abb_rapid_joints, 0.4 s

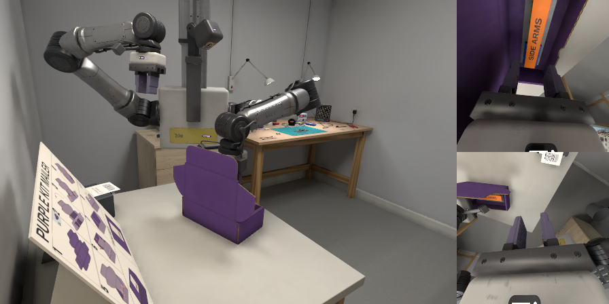R joints 135 34 -96 105 -57 101 -80, 415 -133 375, 13 -7 -99, -48 -88 0, 29. L joints 112 26 -115 92 111 -75 -76, 555 114 122, -1 -1 -100, -71 70 0, 44. Torso joints 398. Base. Camera 1260 33 437, -95 10 -29, 9 99 4
T_ROB_R: MoveAbsJ [134.8,33.9,-95.7,104.9,-57.4,100.5,-80.1], vmax, fine, tool0;
T_ROB_R: g_MoveTo 28.7;
T_ROB_L: MoveAbsJ [112.4,26.0,-115.0,92.0,111.0,-75.3,-75.9], vmax, fine, tool0;
T_ROB_L: g_MoveTo 44.3;
Set_torso [397.7];
Set_base [0.0,0.0,0.0];

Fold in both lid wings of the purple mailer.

T_ROB_R: MoveAbsJ [128.9,33.0,-93.9,107.3,-62.5,96.3,-93.8], vmax, fine, tool0;
T_ROB_R: g_MoveTo 26.1;
T_ROB_L: MoveAbsJ [112.8,27.5,-111.8,76.1,117.7,-84.5,-91.3], vmax, fine, tool0;
T_ROB_L: g_MoveTo 26.3;
Set_base [0.0,-0.1,0.0];
